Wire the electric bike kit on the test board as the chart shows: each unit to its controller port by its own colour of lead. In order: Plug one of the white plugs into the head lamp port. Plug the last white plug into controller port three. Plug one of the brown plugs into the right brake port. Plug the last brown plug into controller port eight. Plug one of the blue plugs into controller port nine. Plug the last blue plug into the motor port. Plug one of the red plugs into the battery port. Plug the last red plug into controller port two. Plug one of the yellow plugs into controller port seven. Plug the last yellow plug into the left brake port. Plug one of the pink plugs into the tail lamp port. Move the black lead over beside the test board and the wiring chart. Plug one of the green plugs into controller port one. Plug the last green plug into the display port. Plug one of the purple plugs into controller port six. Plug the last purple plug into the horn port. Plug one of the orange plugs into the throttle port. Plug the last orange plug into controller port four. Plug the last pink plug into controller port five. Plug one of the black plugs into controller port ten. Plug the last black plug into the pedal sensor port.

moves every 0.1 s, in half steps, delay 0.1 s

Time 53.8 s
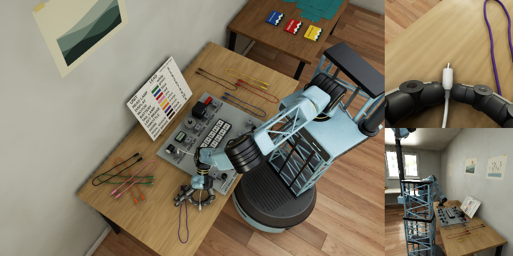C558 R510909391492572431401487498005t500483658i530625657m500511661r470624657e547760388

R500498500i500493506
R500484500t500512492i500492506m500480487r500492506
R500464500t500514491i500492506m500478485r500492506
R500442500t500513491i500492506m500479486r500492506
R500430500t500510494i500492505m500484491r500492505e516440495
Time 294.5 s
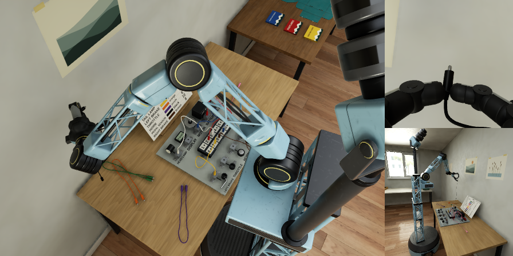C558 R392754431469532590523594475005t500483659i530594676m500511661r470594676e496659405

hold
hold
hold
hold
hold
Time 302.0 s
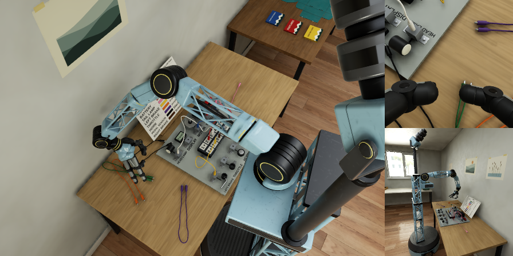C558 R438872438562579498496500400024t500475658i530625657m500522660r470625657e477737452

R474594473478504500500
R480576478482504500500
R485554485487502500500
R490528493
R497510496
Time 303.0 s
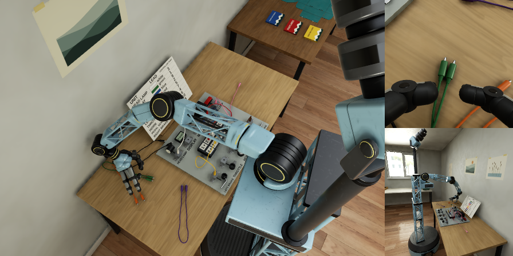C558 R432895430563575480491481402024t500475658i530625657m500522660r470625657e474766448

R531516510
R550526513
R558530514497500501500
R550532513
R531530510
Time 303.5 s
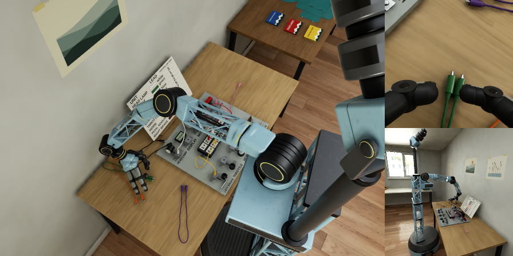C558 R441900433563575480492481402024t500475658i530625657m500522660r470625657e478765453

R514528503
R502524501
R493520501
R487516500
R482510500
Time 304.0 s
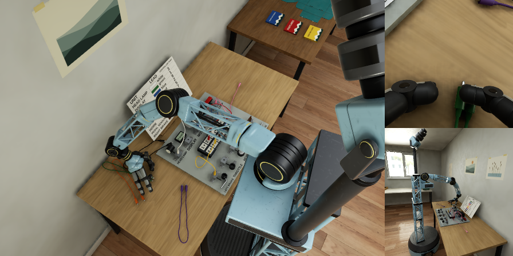C558 R445908434563575479492480402024t500475658i530625657m500522660r470625657e479770454

R484506501
R487506500
R487506500m500502502
R491506504m500502503
R498506508
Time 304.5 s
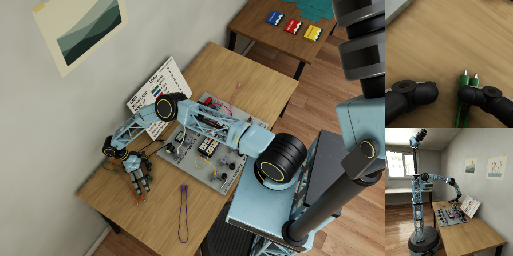C558 R441908434562575479492480402022t500475658i530625657m500521658r470625657e478773451

Rm500503504
hold
hold
R503506499503498499500
Rt500503500m500499502
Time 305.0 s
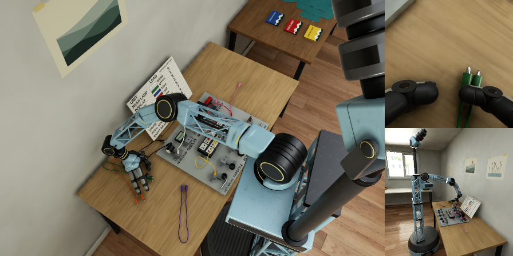C558 R440908435562575479492480402023t500476658i530625657m500521659r470625657e478774451

Rt500505500m500496501
Rt500505500
Rt500504500m500496501
Rt500504500m500497502
Rm500497502
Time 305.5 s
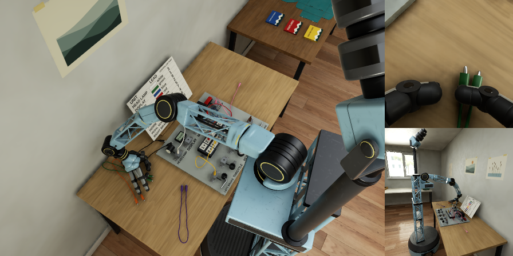C558 R440908435562575480492480402013t500480658i530625657m500516658r470625657e478773451

Rt500504499m500498502
Rt500504499m500498502
Rt500504500m500498503
Rt500504500m500496501
Rt500504500m500496501
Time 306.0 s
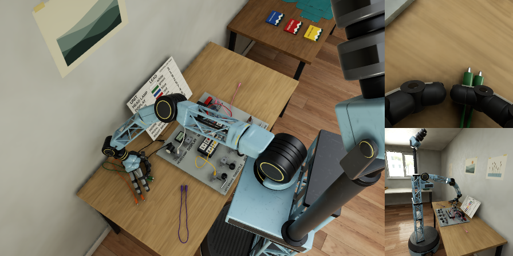C558 R441909435563575480492480402003t500485658i530625657m500511659r470625657e478774451

Rt500504500m500497500
R500492500t500501499m500498499
R500476500t500503498i500493506m500495497r500494505
R500456500t500502498m500496498r500493506
R500436500i500493506r500493506
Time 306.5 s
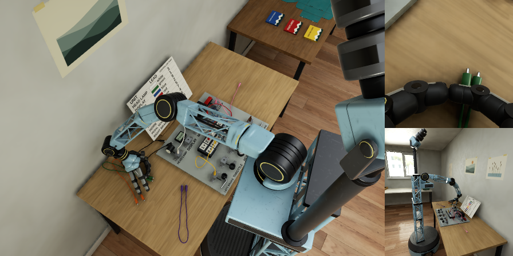C558 R440907435563575480492481402000t500488658i530624658m500508660r470624658e478772452

R500430500t500501499i500492506m500497499r500493505
R502442501
R502462501r500496503
Ri500497502r500497502
Ri500497502r500497502
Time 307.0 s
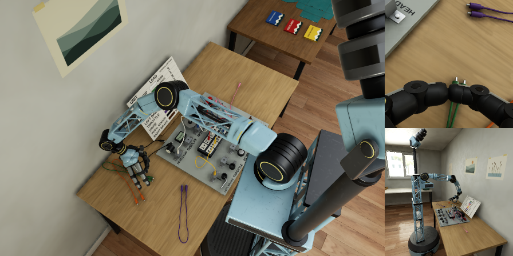C558 R441892435562576481493481402000t500488658i530613666m500508660r470614666e479758456

R500500500
Rm500498499
R497498501501500503500
R492496503505496512500t500501499
R486492506509490523500
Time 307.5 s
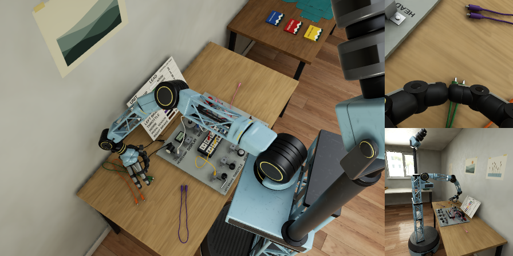C558 R440891436562576481493481402000t500488658i530610668m500508660r470611668e479757456

R481486510514484534500
R475484514517480545500
R471484516518474552500
R471486516513470557500
R469488516511468557500
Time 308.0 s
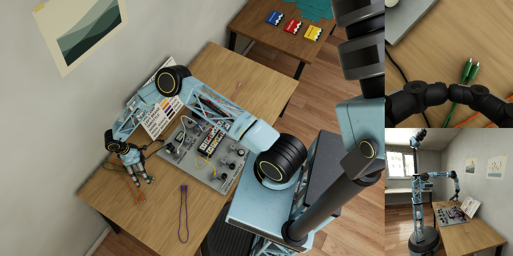C558 R434889439536593500512495401000t500487658i530610668m500508660r470611668e482736459

R475492514507472551500
R482496509503478538500
R487500507500484527500
R489502508500486522500e496472482
R489502508501486521500e483470464
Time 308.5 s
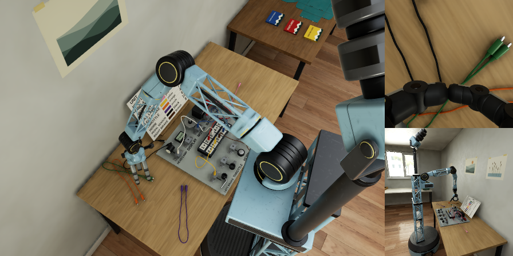C558 R427888443496600509534510406000t500487658i530610668m500508660r470611668e484718456

R490500506501486521500e479472458
R490500506500488518500e494486486
R495502506499488515500e517506524
R494502511499490515500e535520554
R494502508499490515500e550530573
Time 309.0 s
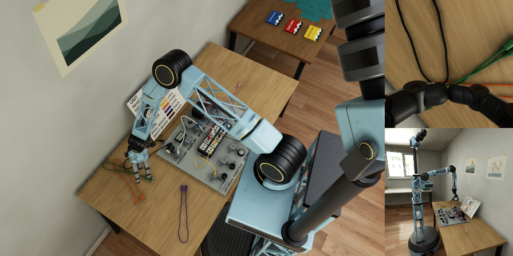C558 R424888444478597507542516411000t500487658i530610668m500508660r470611668e483714452

R491502504499488515500e556536579
R490502506498488517500e560542579
R491502509497488519500e567548580
R491502509497488519500
R495500506
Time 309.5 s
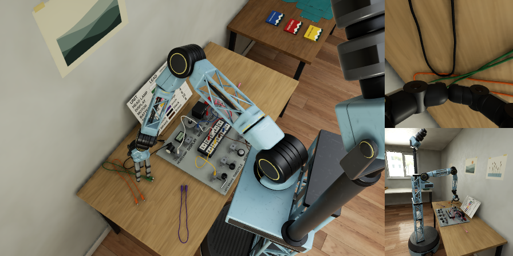C558 R422889446464593503549522416000t500487658i530610668m500508660r470611668e496723470

R498500504500498504500
hold
hold
Rt500501499
hold
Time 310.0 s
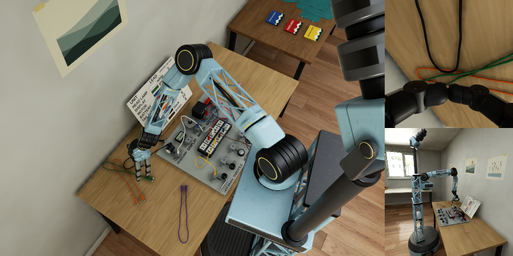C558 R421889446460591501551524417000t500487658i530610668m500508660r470611668e501727476

R501508498
R501520498
R502528501
R503526499
R503522499
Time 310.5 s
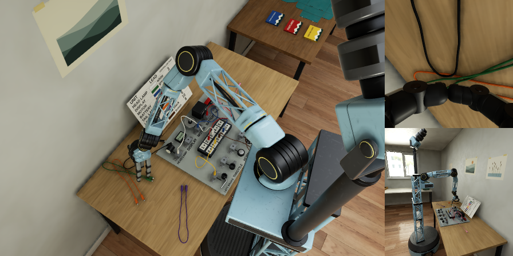C558 R421892446460591501551524417000t500487657i530610668m500508660r470611668e502731477

R500516500
R503514499
R508508497
R513504498
R513504496
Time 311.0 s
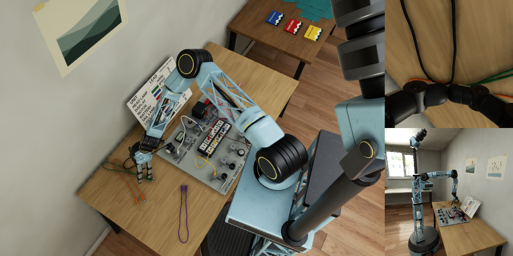C558 R422897446460591501551524417000t500487657i530610668m500508660r470611668e502735478

R513506498
R513506498
R514506498
R514508498
R513508496
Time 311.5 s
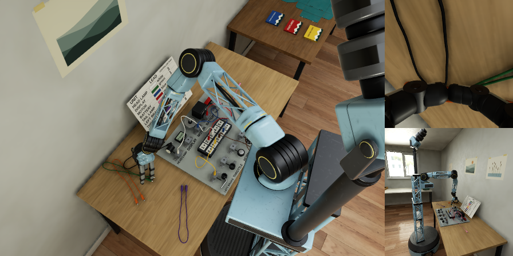C558 R426898445460592501550523417000t500487657i530610668m500508660r470611668e505737480

R513506496
R510504498
hold
hold
hold
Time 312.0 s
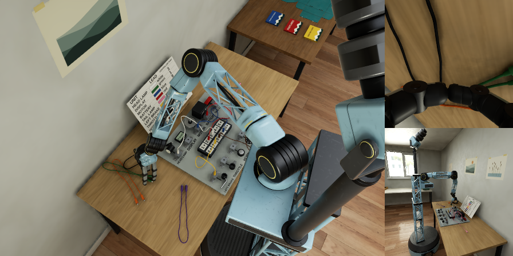C558 R428899445460591501551524417000t500487657i530610668m500508660r470611668e507739482

hold
hold
R496498512
R491498522
R486498527
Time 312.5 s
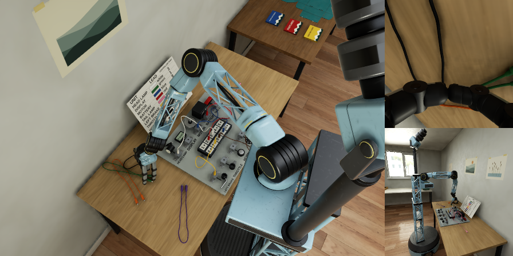C558 R428899446459591502550524417000t500487657i530610668m500508660r470611668e507739482

R483500525
R486500527
R495500527e497490496
Re502496501
R502500505
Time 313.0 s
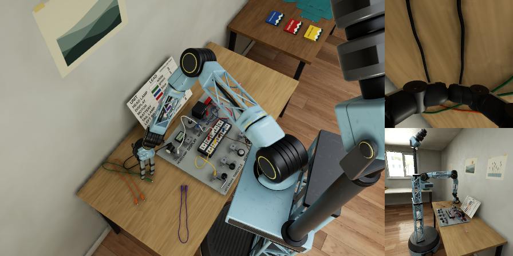C558 R425899453460591501551524417000t500487657i530610668m500508660r470611668e506737481

hold
R500500500
hold
Rt500498500i500504497m500502500r500503498
Rt500492501i500510493m500510500r500510493
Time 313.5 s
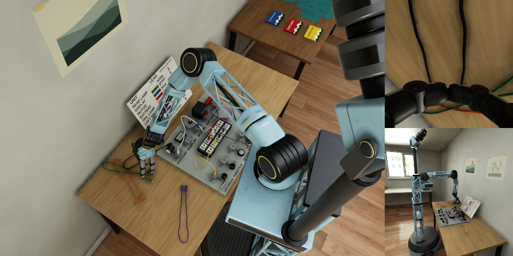C558 R425899453460591501551524417000t500487657i530610668m500508660r470611668e506737481

Rt500488502i500513490m500514500r500513490
Rt500490500i500510492m500512500r500510491
hold
Rt500498499
Ri500501499r500502499
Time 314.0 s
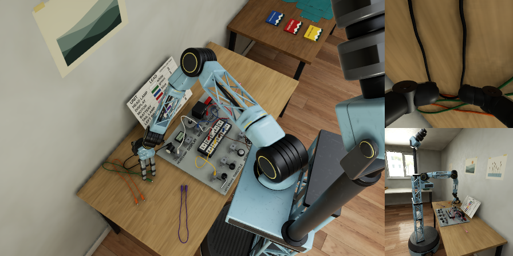C558 R425899453460591501551524417022t500476658i530624658m500522660r470623657e506737481

R500498500r500501500
R500482500
R501468498
R503470495502504492500
R504482488502508483500e433438433
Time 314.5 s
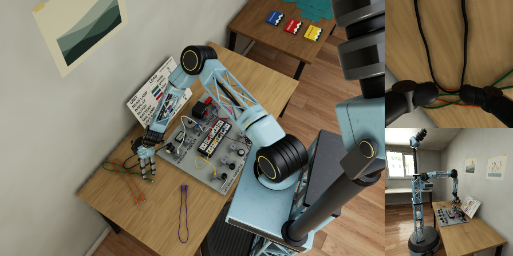C558 R425895453460592502550524417023t500476658i530624657m500522660r470625657e506734481

R499488484505510478500e416436411
R501488485505512478500e414442401
R502490488504510479500e422450403
R501496489504508479500e432466410
R498500490505508482500
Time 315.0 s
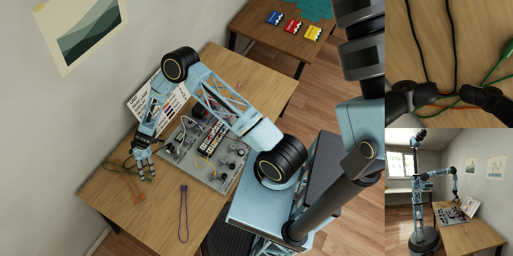C558 R427892450477597507546517413023t500476658i530624657m500522660r470625657e489720462

R499502488505508482500
R503502490503508481500
R504502488502508483500
R503502490502508483500
R502504488502508479500
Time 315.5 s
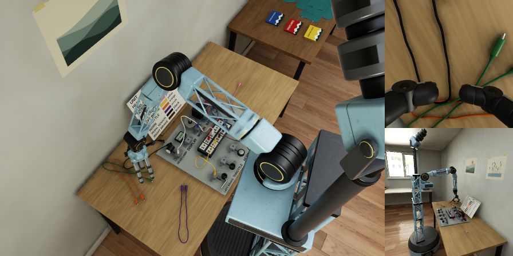C558 R427892448493599511542513410023t500476658i530624657m500522660r470625657e481719453

R505506482504512466500
R506508476505516455500
R506510471504518450500
R507510470501518446500
R507512470500516444500
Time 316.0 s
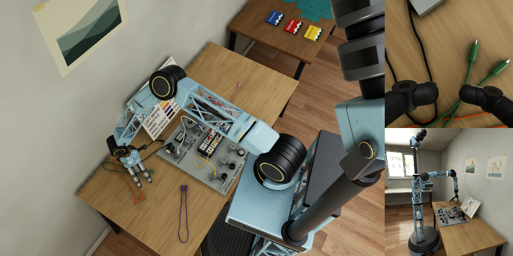C558 R429894442529595512533501406023t500476658i530625657m500522660r470625657e477733451

R508512472501514446500
R507512474499510450500
R506510480498508461500
R506508488500506473500
R505504496501502485500
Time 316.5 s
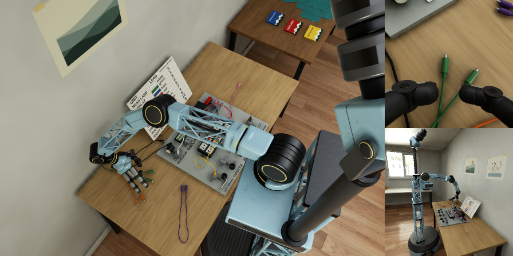C558 R432896435567575504521487403023t500476658i530625657m500522660r470625657e468761438

hold
hold
R499500502
R502502501
R513512505502500501500
R526524511502502501500
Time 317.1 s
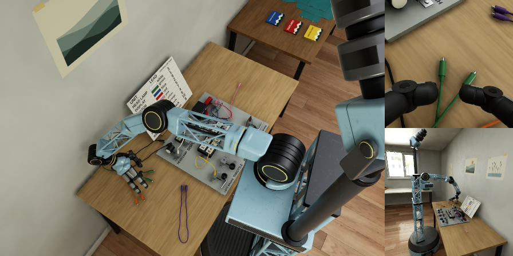C558 R432896435570571504520486403023t500476658i530625657m500522660r470625657e467767435

R536534514
R536540514503504499500
R527538509
R513532505
R504524502
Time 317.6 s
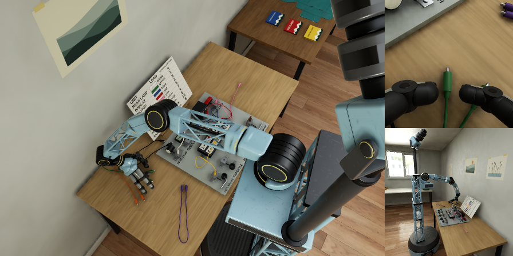C558 R440905438570571504517488402023t500476658i530625657m500522660r470625657e469770438

R500518500
R500510500
hold
hold
R500502500t500503500m500497500
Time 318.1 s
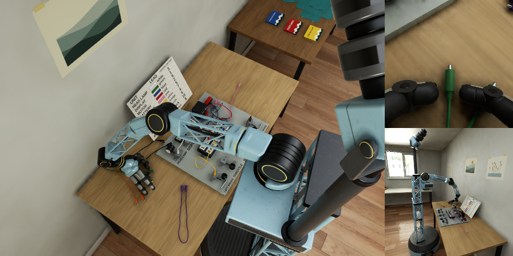C558 R440909438570571504517488402023t500476657i530625657m500522660r470625657e470774437

Rt500505500m500495500
hold
Rm500495500
Rt500503501m500495500
Rm500495500
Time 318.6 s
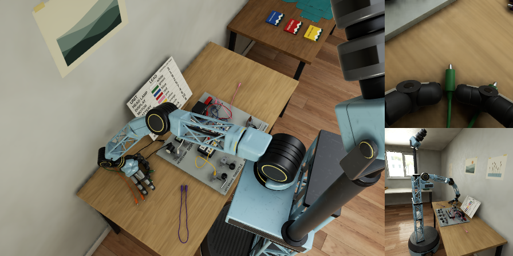C558 R440909438570571504518488402013t500481657i530625657m500516660r470625657e470774437

Rt500503500m500495500
Rt500504500m500495500
Rt500504500m500495500
Rt500502499m500496498
Rt500507495i500494505m500487491r500497503
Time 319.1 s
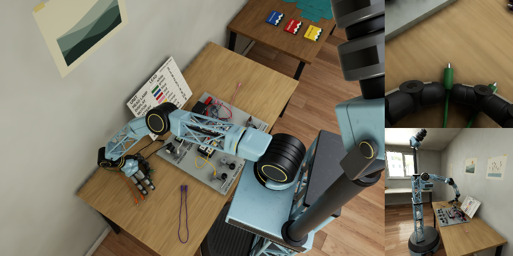C558 R440909438570571504518488402005t500483658i530625657m500512661r470625657e470774437

Rt500513491i500493506m500478484r500493506
R502492501t500515490i500493506m500476483r500492507
R502476501t500516490i500492506m500475483r500492507
R500454500i500492506r500492506
R500432500t500514492i500492506m500479487r500491506
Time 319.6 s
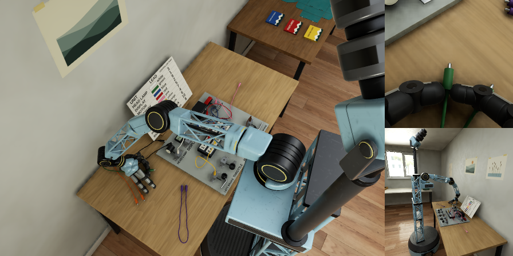C558 R441906438570571504518488402005t500483659i530615665m500511660r470617664e470772438

R498430499t500511494i500492505m500484491r500492506
R500442500t500509494i500492505m500486492r500492505
R500464500t500511493i500492504m500484490r500492505
R499484502t500509494i500492504m500488493r500496502
Ri500493503r500496502
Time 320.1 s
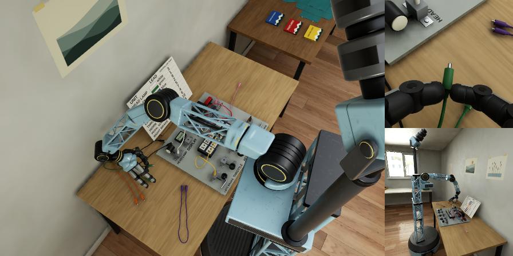C558 R440892438570572504518488402005t500483659i530603673m500511660r470604672e470757443

R500500500i500494503
Ri500495502r500496502
R504492500499494502500
R511480501499484506500
R517462507498474512500r500497501
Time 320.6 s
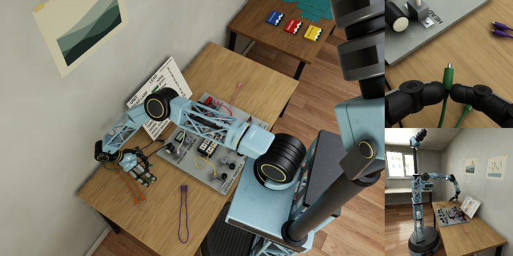C558 R441891438569572506521488403005t500483659i530594676m500511660r470600674e470756443

R525446509495462518500m500487492
R530436511493454521500t500510493m500485491r500498501
R535432511491450522500t500512493m500483490r500497501e545376539
R536428512489448521500t500513491m500481488e565394561
R538426518487444520500t500515490m500479486e575394560
